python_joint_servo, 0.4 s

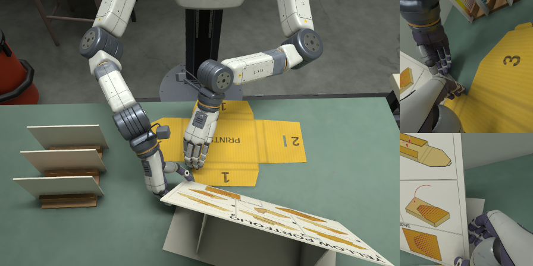R joints 65 22 -49 59 62 -58 61, 770 -104 49, 4 73 -69, 92 -29 -27, 32, tips 15 23 125, 21 71 125, 4 70 125, -12 71 122, -27 73 109. L joints 69 7 -68 78 40 -77 24, 640 -58 22, 9 19 -98, -82 58 3, 96, tips 15 12 123, 21 -106 124, 4 -106 125, -13 -107 121, -28 -104 102. Torso joints 564. Camera 1067 -108 832, -50 5 -86, 5 100 3
right.servo_j([1.143, 0.384, -0.850, 1.022, 1.090, -1.013, 1.068])
right.gripper.move(0.032)
right.move_thumb(0.015, 0.023, 0.125)
right.move_index(0.021, 0.071, 0.125)
right.move_middle(0.004, 0.070, 0.125)
right.move_ring(-0.012, 0.071, 0.122)
right.move_little(-0.027, 0.073, 0.109)
left.servo_j([1.208, 0.128, -1.178, 1.365, 0.693, -1.343, 0.424])
left.gripper.move(0.096)
left.move_thumb(0.015, 0.012, 0.123)
left.move_index(0.021, -0.106, 0.124)
left.move_middle(0.004, -0.106, 0.125)
left.move_ring(-0.013, -0.107, 0.121)
left.move_little(-0.028, -0.104, 0.102)
torso.move(0.564)

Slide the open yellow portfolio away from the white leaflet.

right.servo_j([1.153, 0.365, -0.847, 0.973, 1.100, -1.004, 1.038])
right.gripper.move(0.033)
right.move_ring(-0.012, 0.070, 0.122)
left.servo_j([1.182, 0.127, -1.189, 1.349, 0.674, -1.313, 0.423])
